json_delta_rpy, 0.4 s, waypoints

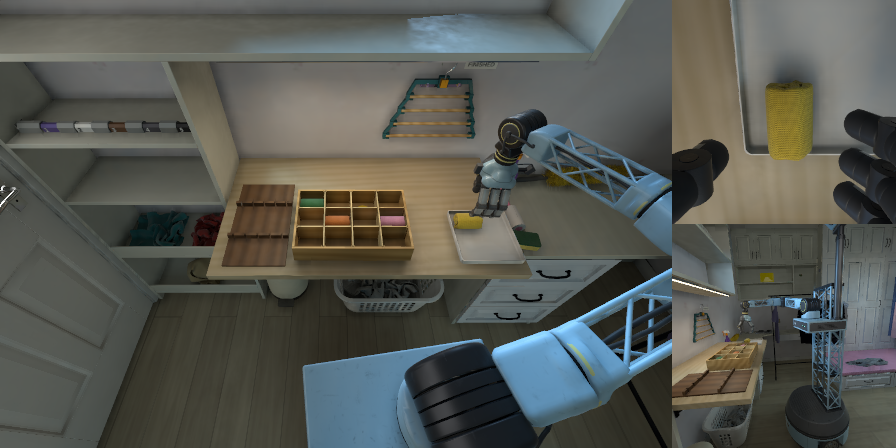R 631 -375 144, 5 -1 -100, -97 22 -5, 81, tips 0 -53 176, 30 51 178, 0 51 178, -30 51 178. Base. Camera 15 192 881, 62 -9 -78, -14 -99 0

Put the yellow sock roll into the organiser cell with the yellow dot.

{"arm": {"position": {"x": -1.0, "y": -11.8, "z": -3.6}, "rotation": {"roll": 0.7, "pitch": 2.6, "yaw": -0.2}, "grip": 0.54, "thumb": {"thumb_x": 0.0, "thumb_y": -0.4, "thumb_z": 0.0}, "index": {"index_x": 0.0, "index_y": 0.3, "index_z": 0.0}, "middle": {"middle_x": 0.0, "middle_y": 0.3, "middle_z": 0.0}, "ring": {"ring_x": 0.0, "ring_y": 0.5, "ring_z": 0.1}}}
